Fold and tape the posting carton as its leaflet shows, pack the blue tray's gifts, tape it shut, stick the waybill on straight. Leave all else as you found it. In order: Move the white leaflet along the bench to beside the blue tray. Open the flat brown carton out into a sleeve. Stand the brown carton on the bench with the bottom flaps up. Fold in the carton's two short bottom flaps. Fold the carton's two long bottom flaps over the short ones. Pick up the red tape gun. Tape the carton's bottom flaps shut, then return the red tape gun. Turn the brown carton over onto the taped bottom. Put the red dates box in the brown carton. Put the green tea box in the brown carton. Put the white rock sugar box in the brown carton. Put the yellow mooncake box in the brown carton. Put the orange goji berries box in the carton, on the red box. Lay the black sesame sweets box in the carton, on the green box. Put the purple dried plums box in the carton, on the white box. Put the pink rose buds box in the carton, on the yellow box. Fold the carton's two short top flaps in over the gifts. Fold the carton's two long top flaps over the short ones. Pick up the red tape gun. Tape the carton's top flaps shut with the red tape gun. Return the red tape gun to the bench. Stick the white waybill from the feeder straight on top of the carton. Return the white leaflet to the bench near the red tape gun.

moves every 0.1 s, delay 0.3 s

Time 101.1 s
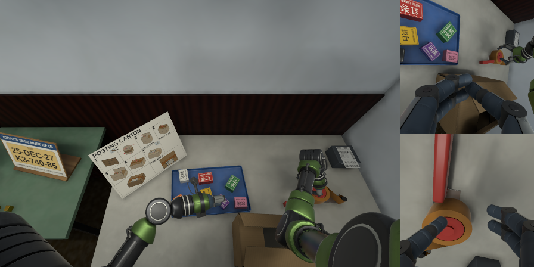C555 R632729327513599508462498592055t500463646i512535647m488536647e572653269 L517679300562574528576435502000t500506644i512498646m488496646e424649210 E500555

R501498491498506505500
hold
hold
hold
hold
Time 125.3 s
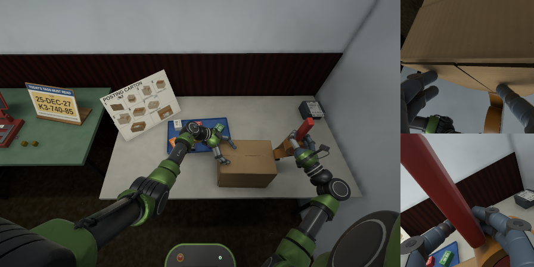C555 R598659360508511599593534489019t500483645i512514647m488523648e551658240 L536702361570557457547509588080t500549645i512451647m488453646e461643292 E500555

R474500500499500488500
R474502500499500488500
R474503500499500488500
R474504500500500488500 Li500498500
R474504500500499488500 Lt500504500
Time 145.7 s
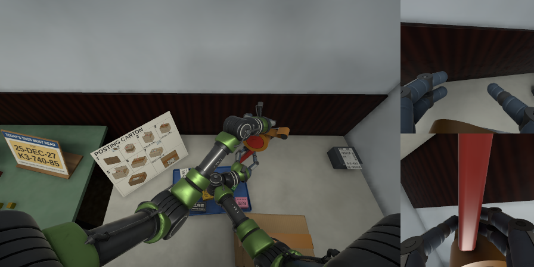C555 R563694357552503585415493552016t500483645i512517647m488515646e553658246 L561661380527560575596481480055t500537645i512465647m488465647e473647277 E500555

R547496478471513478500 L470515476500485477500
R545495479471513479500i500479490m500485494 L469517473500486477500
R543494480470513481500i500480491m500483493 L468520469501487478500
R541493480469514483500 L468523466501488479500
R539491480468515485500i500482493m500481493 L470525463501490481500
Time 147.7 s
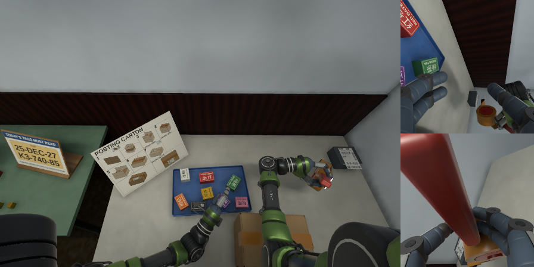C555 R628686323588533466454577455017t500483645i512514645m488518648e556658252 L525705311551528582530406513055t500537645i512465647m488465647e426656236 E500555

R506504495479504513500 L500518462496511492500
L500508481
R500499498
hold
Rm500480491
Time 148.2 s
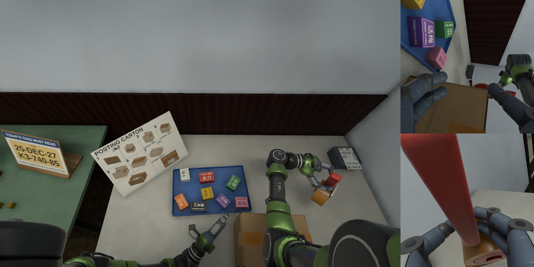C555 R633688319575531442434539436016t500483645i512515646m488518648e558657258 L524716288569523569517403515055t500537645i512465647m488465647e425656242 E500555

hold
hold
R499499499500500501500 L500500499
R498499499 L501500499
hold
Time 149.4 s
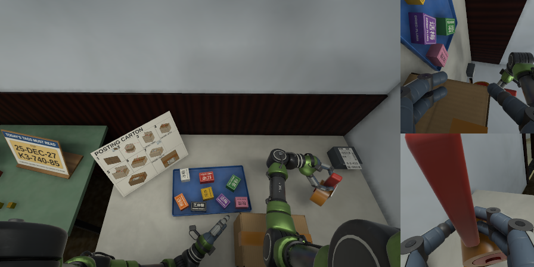C555 R633689319575532442434538435016t500483645i512515646m488518647e558657258 L524716288570523568517403516055t500537645i512465647m488465647e426656242 E500555

R501519498483500516500 L501513461495512492500
R500522499489500511500 L501507475497508495500
R499526499494500508500
R499527499500502505500 L499501496
R499527499505504504500
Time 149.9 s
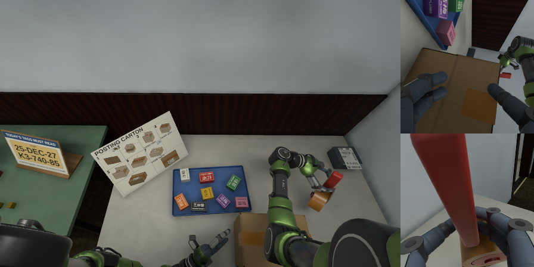C555 R633695318568532434428507430016t500483645i512515646m488517647e560656263 L525721273581518555509402519055t500537645i512465647m488465647e431657246 E500555

R500523499510509504500
R500520500515513506500
R501518499517515507500
R502516499518517507500t500519492i500477490
R502516499519517508500
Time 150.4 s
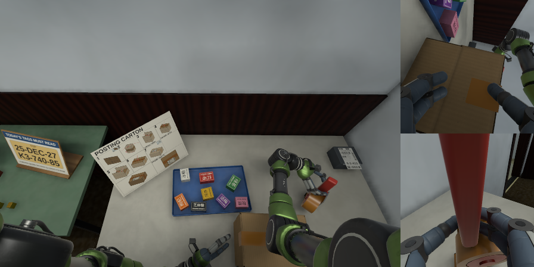C555 R634707318560540431423504436016t500483645i512518647m488515646e563654269 L526722271583518553508402520055t500537645i512465647m488465647e432657246 E500555

R502516499519517508500
R501518498519517509500t500518493i500474488
R501519498518517509500
R501520498518517508500
R501521499519517508500
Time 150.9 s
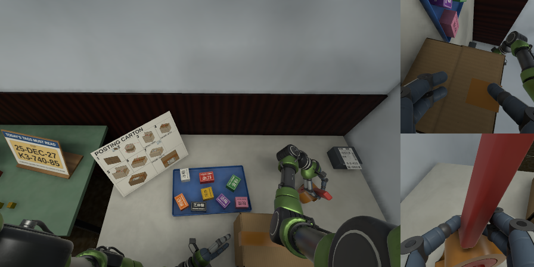C555 R634715318537566434409512460017t500484644i512520648m488516646e567653272 L525722271583518553508402520055t500537645i512465647m488465647e432657246 E500555

R502522499519517508500
R502522498518517509500
R502523497517518508500t500517494i500472487m500483492
R501521497516519507500
R501518498514520504500
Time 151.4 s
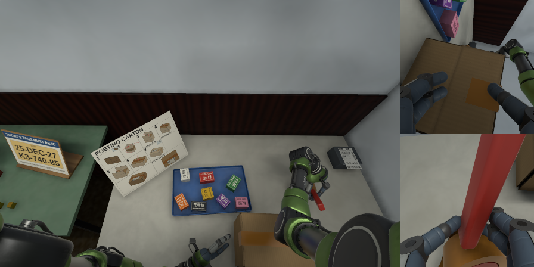C555 R634725318513587452401509490017t500484644i512521649m488516646e570653271 L525722271583518553508402520055t500537645i512465647m488465647e432657246 E500555

R501515498512522502500
R500512498509524500500
R500510498507526499500i500475488m500484493
R500509498505526498500
R500508498505526498500
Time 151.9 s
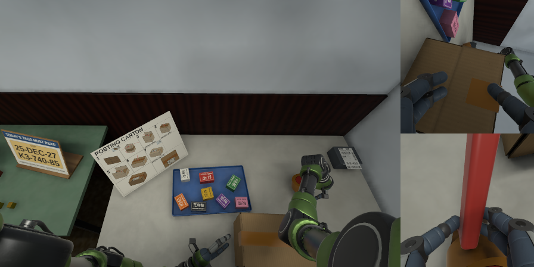C555 R634735317496596472402502522017t500483645i512518648m488515646e573652270 L525722271583518553508402520055t500537645i512465647m488465647e432657246 E500555

R500508499505526498500
R499508498505527497500
R499508498505527496500
R499508498504527496500
R499509498504526496500
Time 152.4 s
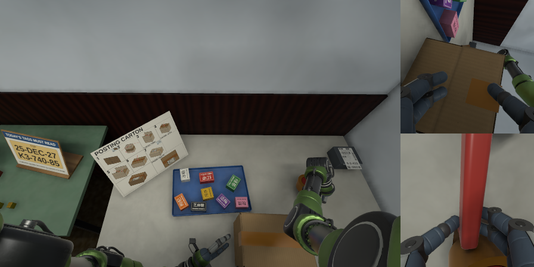C555 R634740317491598485419501559017t500483645i512518648m488515646e577650273 L525722271583518553508402520055t500537645i512465647m488465647e432657246 E500555

R499509499503526496500t500520492i500477489m500485494
R499509499503527495500
R499508498503527495500
R499509498503527495500
R499508498503525495500
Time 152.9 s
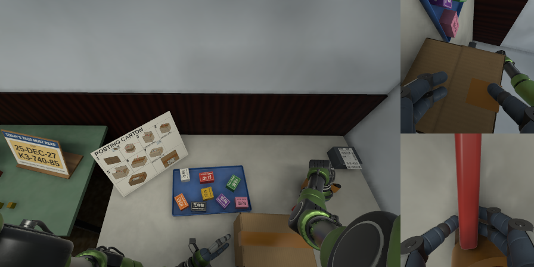C555 R634744317493600494446501584016t500482645i512516647m488515645e580649276 L525722271583518553508402520055t500537645i512465647m488465647e432657246 E500555

R499505498502517497500t500521491i500479491m500486495
R499502499
hold
hold
hold
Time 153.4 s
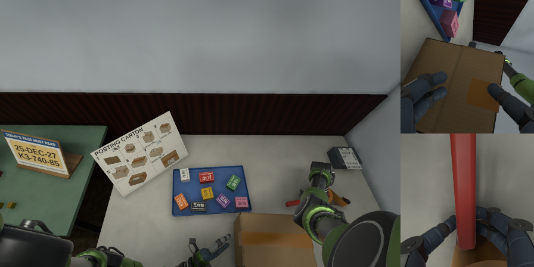C555 R634748317500600500482500598016t500481646i512515646m488514645e584646278 L525722271583518553508402520055t500537645i512465647m488465647e432657246 E500555

Rt500511496i500489496m500493498
R500500499t500501500i500499500m500499500
Rt500499500i500501500m500501500
R499498499t500498500i500503500m500503500
Rt500497500i500504500m500504500
R499497499t500493499i500509499m500509500
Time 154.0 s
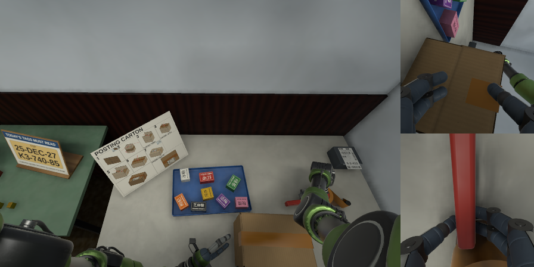C555 R634749317500600500483500599019t500480646i512516647m488515645e584646279 L525722271583518553508402520055t500537645i512465647m488465647e432657246 E500555

Rt500485499i500516500m500517501
R499494499i500515500m500516501
R499479499
R499462500t500497500
R499450499
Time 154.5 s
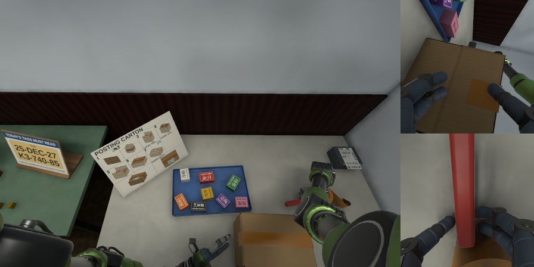C555 R634748317500600500483500599036t500472646i512525646m488524646e584646279 L525722271583518553508402520055t500537645i512465647m488465647e432657246 E500555

R499449499
R499463499
hold
R499495499
hold
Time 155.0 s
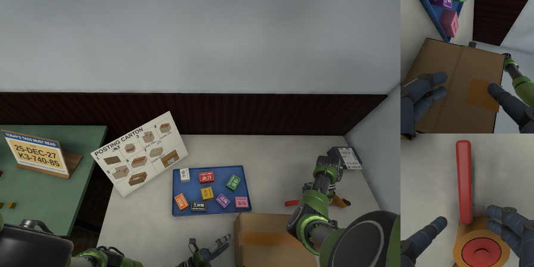C555 R634733317500600500483500599055t500463645i512535646m488535646e578651271 L525722271583518553508402520055t500537645i512465647m488465647e432657246 E500555

hold
B499500500
B492500500
B479500499
B465500499
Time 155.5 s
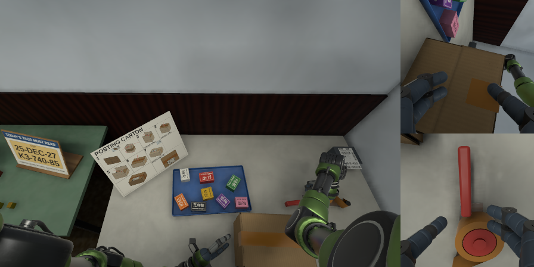C555 R634729317500600500483500599055t500463645i512535646m488535646e577651270 L525722271583518553508402520055t500537645i512465647m488465647e432657246 E500555

B453501499
B445501498
B441501498
B443500498
B450500499
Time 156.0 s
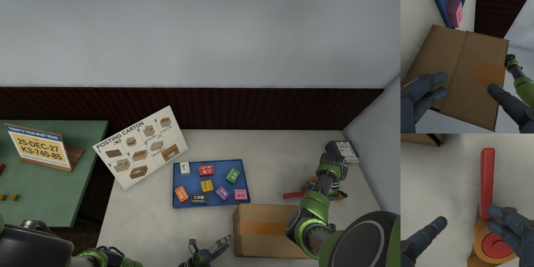C555 R634729315500600500483500599055t500463645i512535646m488535646e577651267 L525722269583518553508402520055t500537645i512465647m488465647e432657244 E500555

B460500499
B473500499
B487500499
hold
hold
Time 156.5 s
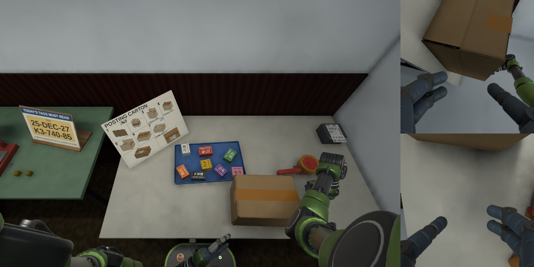C555 R634728319500600501483499599055t500463645i512535646m488535646e577651273 L525722273583518553508402519055t500537645i512465647m488465647e432657249 E500555

hold
hold
hold
R504499498505506500500 L500498498
R509502501509514500500 L501498501500500501500
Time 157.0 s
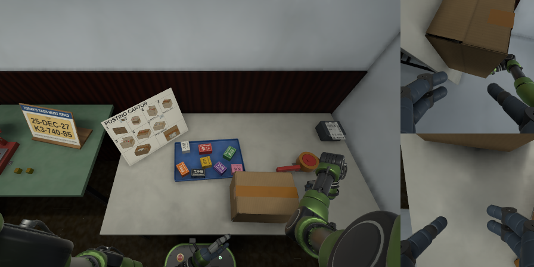C555 R634729317500600500483500599055t500463645i512535646m488535646e577651269 L525722271583518553508402520055t500537645i512465647m488465647e432657245 E500555

R513504503513522501500 L502497505500499501500
R513506502514528503500 L501497507500499502500
R510507498514531505500 L500497508500498502500
R506507496513533507500 L498497509500498502500
R501507494512533509500 L497497510501497502500
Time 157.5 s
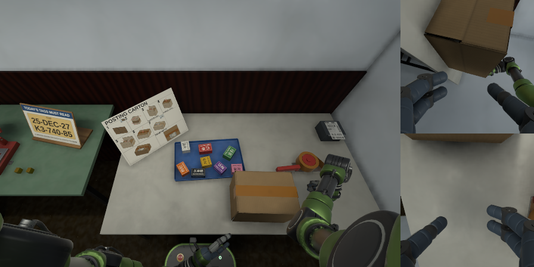C555 R637729319500600509497491600055t500463645i512535646m488535646e579651270 L526722272583518553509402520055t500537645i512465647m488465647e431657246 E500555

R496506494511533511500 L495498512501497502500
R493505494510533513500 L494498513500496503500
R492504495508533514500 L493498514499495503500
R491503496507533515500 L493498515499495502500
R491501497506532516500 L493498515499495502500
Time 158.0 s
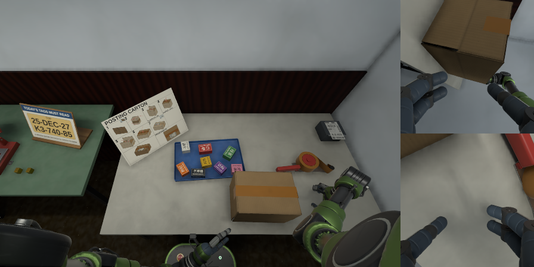C555 R638733318498595530552475582055t500463645i512535646m488535646e583651265 L525720278580521557512403520055t500537645i512465647m488465647e427656245 E500555

R491499498505532517500 L492498515499495502500
R491497498504532517500 L492498515499495502500
R491496498503532517500 L492499515499494502500
R491495499502532518500 L493499516499494501500
R492494499501531519500 L493499516498494501500
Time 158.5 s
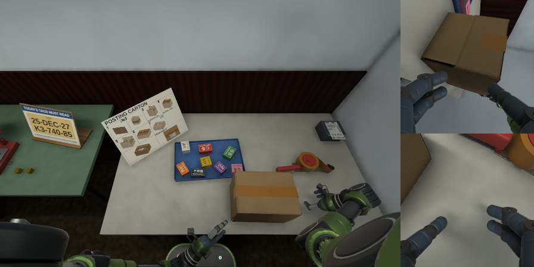C555 R635734317495592540587485547055t500463645i512535646m488535646e583652261 L523720284575525562514404522055t500537645i512465647m488465647e424656243 E500555

R493493499501530520500 L494499516498495501500
R493492499501530520500 L496499516498495501500
R492491499500530521500 L497499516498495501500
R490490499500529523500 L499499516498494501500
R490489500500527524500 L500500517498494501500
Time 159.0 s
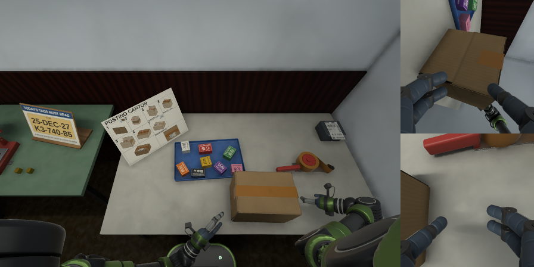C555 R632732317490589546599511499055t500463645i512535646m488535646e582653257 L520720292569528567514404526055t500537645i512465647m488465647e423655241 E500555

R489488499501526525500 L503500518498495500500
R487487499501526526500 L505501519498496500500
R485487498502525527500 L508501520498496500500
R482488497503523527500 L511501521498496500500
R480488495504522528500 L515501523498496500500
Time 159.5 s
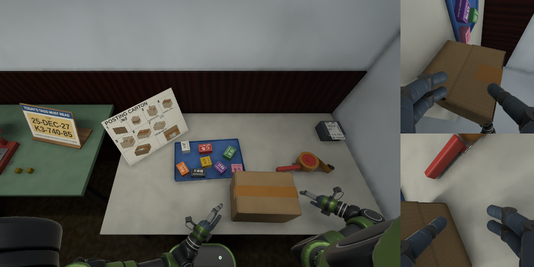C555 R628728317481584551580544458055t500463645i512535646m488535646e578654253 L519720300563532571513406530055t500537645i512465647m488465647e426656239 E500555

R477489494505521528500 L517502525498497501500
R477492493506518525500 L519501524498497501500
R479495493507514520500 L517501521
R485497495505509512500 L511500514
hold
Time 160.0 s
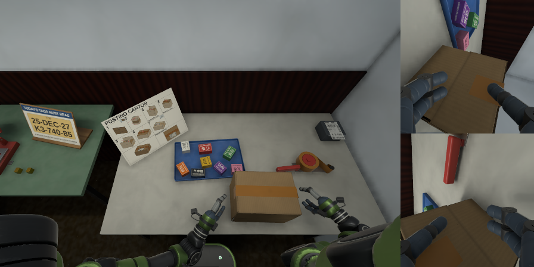C555 R619722316467568565530573438055t500463645i512535646m488535646e567657247 L526721311558534574512407534055t500537645i512465647m488465647e436657241 E500555

L501500501
R499499499
hold
R498499499500500500500 L500499499
R492499499500501500500 L505499500500502500500
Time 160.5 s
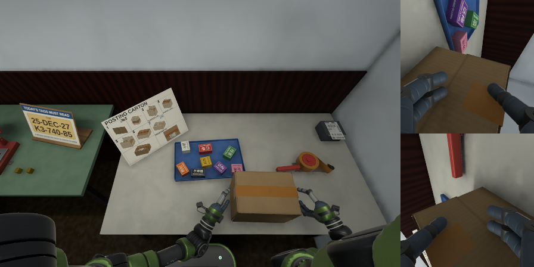C555 R614721315465560572512579440055t500463645i512535646m488535646e563657246 L530721316557535574512407535055t500537645i512465647m488465647e440658242 E500555

R486499499500503500500 L510499500500503500500
R485499499 L512500500
R487499499 L510500499
R492499499 L506499499500501500500
hold
L502499500
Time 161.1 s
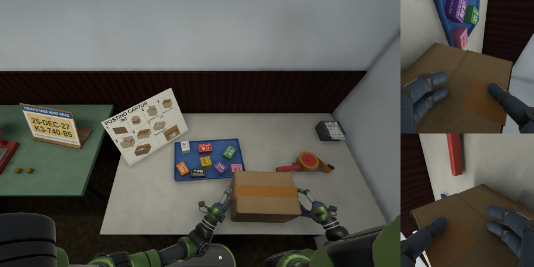C555 R610721315467560573511579440055t500463645i512535646m488535646e558658245 L534721316559535573513407535055t500537645i512465647m488465647e443658243 E500555

Rm500500501
hold
Lm500499501
hold
R496498500499500501500t500499500m500501500 L503497500499500500500t500500501
R496486501491499501500 L502485502491500500500m500498501
R495474503482499501500 L502472503481500500500
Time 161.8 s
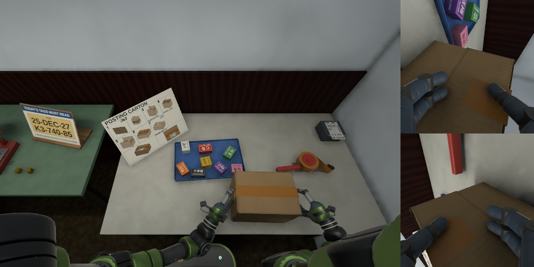C555 R609720314468560573511579440054t500464645i512535646m488535647e557658245 L534721316559536572513407535055t500537645i512465647m488465646e443658243 E500555

R495471505474499501500 L502470504474500500500
R495477506471500501500m500499500 L501476503472500500500
R496485507472500501500t500498500 L502484504472500499500t500503500
R497491508473500501500 L503488505473500499500m500501500
R498495508475500501500 L504491505475500499500t500503500
